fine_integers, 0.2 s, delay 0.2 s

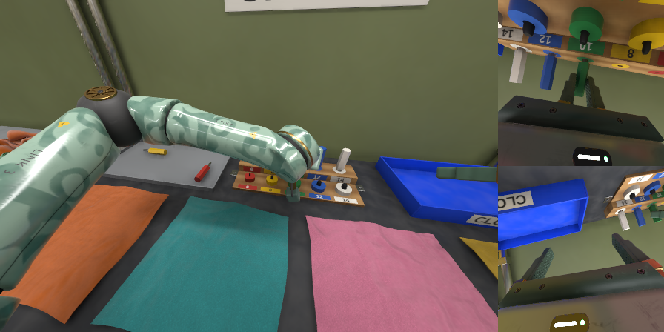R 645 -274 131, 74 34 -58, -37 93 8, 110. L 704 41 72, 87 -4 -50, 4 100 0, 20. Base. Head 20 36. Camera 286 30 316, 76 28 -58, 34 -94 0
64498,-27441,13075,-3681,21713,3009,11000,70365,4081,7240,448,20896,-250,1979,0,0,0,3507,6221

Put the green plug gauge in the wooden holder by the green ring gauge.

64515,-27424,13048,-3681,21718,3008,11000,70398,4161,7158,449,20895,-249,3170,9,-8,0,3505,6229
